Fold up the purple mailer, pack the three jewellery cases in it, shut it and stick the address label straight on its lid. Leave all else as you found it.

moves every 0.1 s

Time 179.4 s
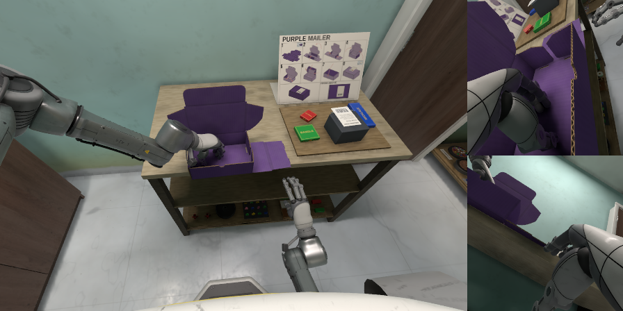C552 R551684345476533591495406533104t509490633i525609636m506612635r488613631e560645222 L478660367497600506421501439044t514480634i525420635m507420635r489420631e398556320 E495552

R497503519501500500500
R498500519
R498500517500500501500
R498498516501500501500 Lt501492500
R499495513501499501500
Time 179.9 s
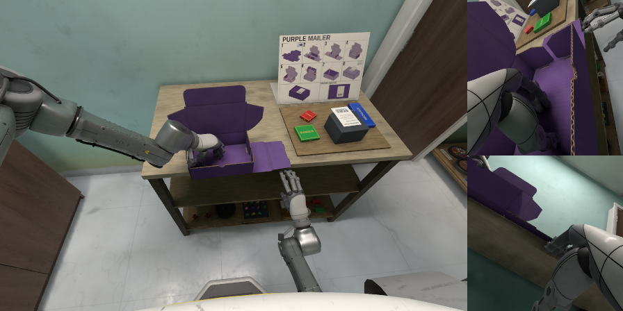C552 R550685354476531592496405531104t509490633i525609636m506612635r488613631e560647232 L478660367497600506421501439044t514480634i525420635m507420635r489420631e398556320 E495552

R500488507500498502500 Lt501491500
R501484504499498502500
R501482504499497502500m500505500
R500481505498495502500m500507500
R498481507497494502500m500508499 Lt502491499
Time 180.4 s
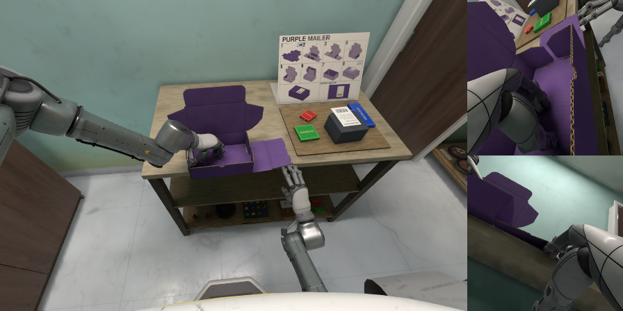C552 R550677356470530590498405531100t509490633i525609636m507604636r489613631e564647230 L478660367497600506421501439043t514479634i525419635m507420635r489420631e398556320 E495552

R496479509497493502500m499513499
R494476509496491502500m499513498
R492475503495491502500 Li501501500
R491474500494493501500
R488474498493495500500
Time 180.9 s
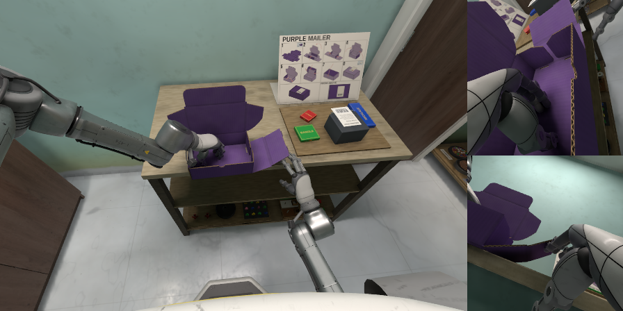C552 R546664358457536582497408539104t509490633i524608636m506618634r489613631e574645227 L478660367497600506421501438044t514480634i525420635m507420635r489420631e398556320 E495552

R485475496493497499500i501505499m501496501 Lt502490499
R483476494492498497500i501506498m501495501
R482477494491499497500m501495501
R487482495493500498500i501505499 Lt502489499
R494492498
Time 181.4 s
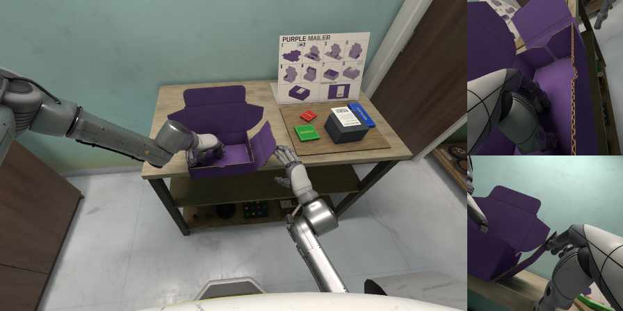C552 R537652355456551574492415553104t509490633i524613635m507613635r489613631e578644222 L478660367497600506421502438044t514480634i525420635m507420635r489420631e398556320 E495552

hold
Ri502501500 Li500501500
hold
Ri502500500
R499499500499499499500t500503500i500497501m500498500r500498500 Lt502488500
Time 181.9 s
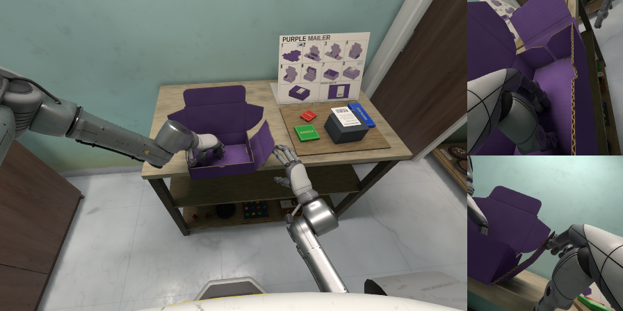C552 R537652355456550574492415553104t509490633i525615634m507613635r489613631e578644222 L478660367497600506421502438044t514480634i525420635m507420635r489420631e398556320 E495552

R497494500495498497500t501507500i500493501m500494500r500495500
R494489500491498496500t501509500i500489501m500491500r500491500
R493486500489497495500t502510500i500489500m500489500r500490500
R492485499489497494500t502510500i500489500m500489500r500489500 Lt502489499
R492485499489497494500t502511500i501489500m500489500r500489500 Li499500500
